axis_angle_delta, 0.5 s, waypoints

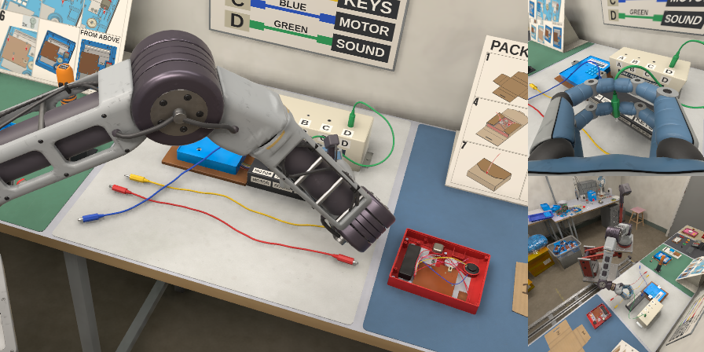R 397 -669 112, 95 -8 -31, -9 -100 -2, 0, tips 19 -7 130, 18 4 131, -18 11 130, -18 -12 129. Base. Camera -468 -190 945, 68 -31 -67, -37 -93 6

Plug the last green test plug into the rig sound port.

position: 5.5 -0.1 -1.1; rotation: -0.14 -0.98 -0.12 17.6; gripper: 0.0; thumb: 0.0 0.5 -0.3; index: 0.0 -0.8 -0.5; middle: 0.0 -0.6 -0.3; ring: 0.0 0.6 -0.3
base: 0.0 0.0 0.0
